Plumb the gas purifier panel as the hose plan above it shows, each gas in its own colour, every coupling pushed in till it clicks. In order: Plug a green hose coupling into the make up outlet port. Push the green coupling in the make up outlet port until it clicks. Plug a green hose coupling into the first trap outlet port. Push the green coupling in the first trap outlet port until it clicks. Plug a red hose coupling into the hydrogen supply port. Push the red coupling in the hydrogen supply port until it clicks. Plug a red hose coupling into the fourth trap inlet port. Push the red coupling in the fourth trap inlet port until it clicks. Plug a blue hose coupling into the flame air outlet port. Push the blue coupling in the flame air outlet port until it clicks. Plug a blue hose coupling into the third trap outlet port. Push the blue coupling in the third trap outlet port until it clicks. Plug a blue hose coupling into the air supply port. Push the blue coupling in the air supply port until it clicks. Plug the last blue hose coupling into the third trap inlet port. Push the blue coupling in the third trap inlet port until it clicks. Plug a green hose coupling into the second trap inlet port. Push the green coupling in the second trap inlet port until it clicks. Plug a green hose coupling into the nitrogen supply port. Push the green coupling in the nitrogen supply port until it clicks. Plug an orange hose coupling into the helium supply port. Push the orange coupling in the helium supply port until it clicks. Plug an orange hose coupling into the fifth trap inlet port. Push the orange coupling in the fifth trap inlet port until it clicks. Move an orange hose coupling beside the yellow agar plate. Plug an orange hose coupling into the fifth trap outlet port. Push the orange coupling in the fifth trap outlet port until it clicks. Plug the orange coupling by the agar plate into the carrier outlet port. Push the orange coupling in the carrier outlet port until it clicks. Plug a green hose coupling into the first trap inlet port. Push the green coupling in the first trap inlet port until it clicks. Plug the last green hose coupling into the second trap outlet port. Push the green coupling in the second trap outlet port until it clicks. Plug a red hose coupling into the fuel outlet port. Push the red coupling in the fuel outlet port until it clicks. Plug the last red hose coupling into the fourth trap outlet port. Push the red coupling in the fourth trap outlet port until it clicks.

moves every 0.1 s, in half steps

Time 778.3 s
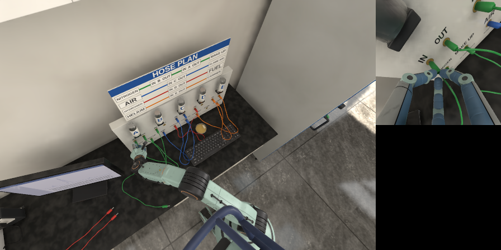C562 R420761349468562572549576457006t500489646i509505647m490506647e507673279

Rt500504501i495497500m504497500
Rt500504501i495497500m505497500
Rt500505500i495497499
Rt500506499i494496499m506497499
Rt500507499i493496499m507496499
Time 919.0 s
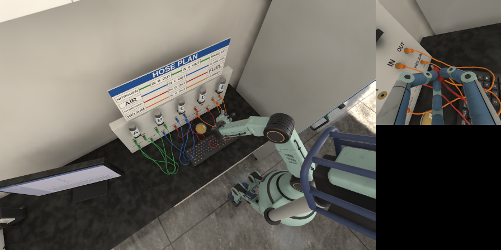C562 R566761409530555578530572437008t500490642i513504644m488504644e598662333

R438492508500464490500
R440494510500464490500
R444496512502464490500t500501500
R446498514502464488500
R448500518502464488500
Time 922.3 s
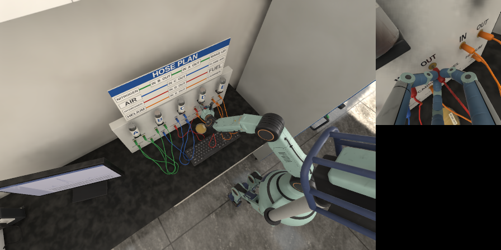C562 R532762425487550586573563474007t500491642i513505644m488505644e593670339

R494502510
R494502512m519495489
R494502514t500501499
hold
Rm519495489
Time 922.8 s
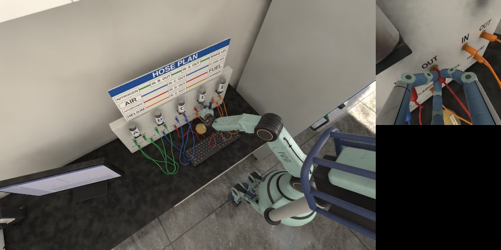C562 R531762427487550586573563473007t500492642i512505644m488505644e593671340

hold
R498502506
Rm519496489
hold
Rt500501500i486496493m514495492
R500502502t500501500i495499498m505499498
R502502498t500499500i501500500m499500500
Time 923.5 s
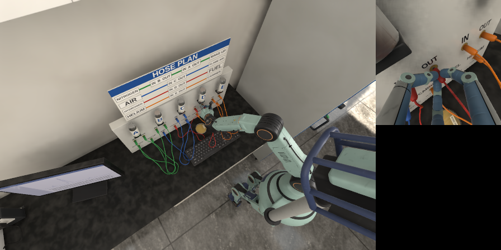C562 R531762427487550586573563474007t500492642i512505644m487505644e593671340

R502502496t500498500i501501500m499501500
R504500492
R512498480
R516496468
R512496476t500498500i500501500m500501500
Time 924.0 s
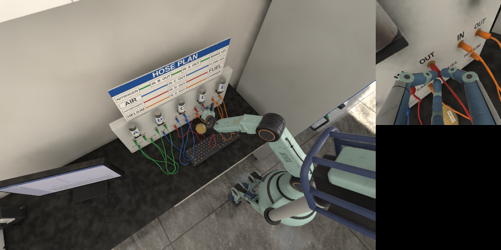C562 R533762424487550586573563474011t500489642i514506644m486505644e594669338

Rt500495503i502502502m498503502
Rt500493504i503503502
Rt500497504i499501502m501501502
Rt500500502m503500501
Rt500503501i497499501m503499501
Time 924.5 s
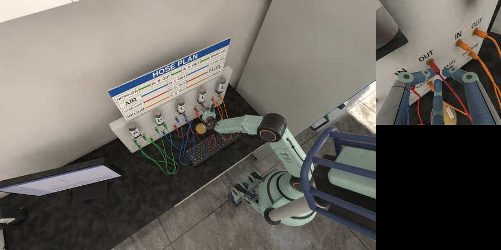C562 R534761422487550586573563474017t500484646i515508646m486508646e594668337

Rt500504500i496498500m504498500
Rt500504500i496498500m504498500
Rt500504500i496498500m505497500
Rt500504500i496498500m504497500
Rt500504500i496498500m505497500
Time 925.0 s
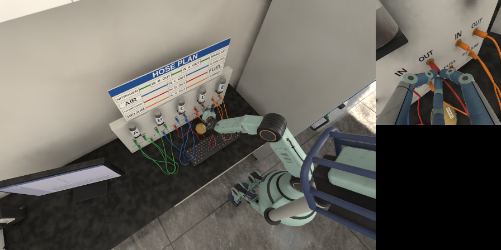C562 R534761422487550586573563474005t500490646i510506647m491505647e594668337

Rt500504500i496497500m505497500
Rt500504501i495497500m505497500
Rt500505500i495497499m506496499
Rt500506500i493496499m507496499
R498500502t500507499i493496499m507496498
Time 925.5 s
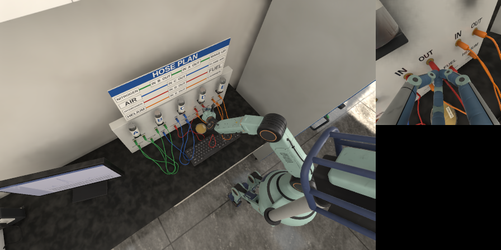C562 R534761421487550585573563474000t500493648i508505649m493504649e594668337

R492498508t500506497i493496496m508495495
R486496514t500512493i486491491m516490490
R484496518t500518490i479486485m523485484
R482494520m522485485
R482494524t500511495i485488491m516487490
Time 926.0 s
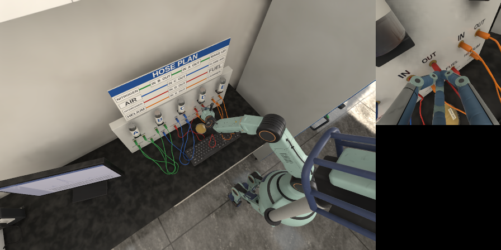C562 R532760423488551585573563473000t500498647i506508649m495507650e593669338

R480496526t500509495i486487491m515487490
R484498524t500509495i485486490m516486489
R484498522t500510494i483485488m517484488
Rt500510494i482483488m519482487
Rt500510494i481482487m520481486
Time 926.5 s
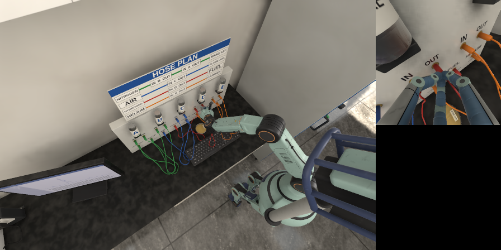C562 R531759424489552585573562472001t500501646i506511650m495511650e593670338

Rt500510494i480481486m521480485
Rt500511493i479480484m522480483
Rt500512493i478480484m523479483
Rt500512492i477479482m524479481
Rt500513492i476479482m525478481
R488502518t500512492i475481482m526480481
R496500506t500503496i484486488m516486487
R506498494t500487500i500496494m499496494
R512494482t500480501i511502497m488503497
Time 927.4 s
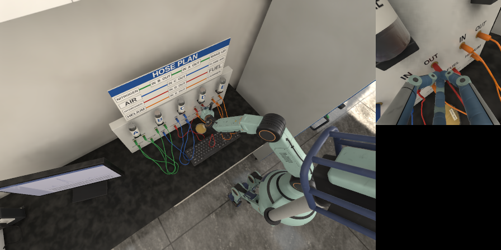C562 R532759423488551585573563473000t500495645i506507647m494507647e594668337

R518490472t500481501i514504498m486504498
R522486464i512504501m487504501
R526482460
R528480456m498500500
R532478450
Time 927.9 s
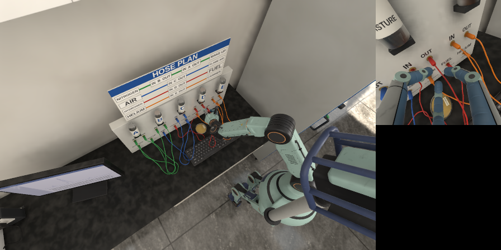C562 R538755412487550586573563474028t500478646i519511646m481511647e598660332

R536476444
R534476446
R522486468
R506496490
hold
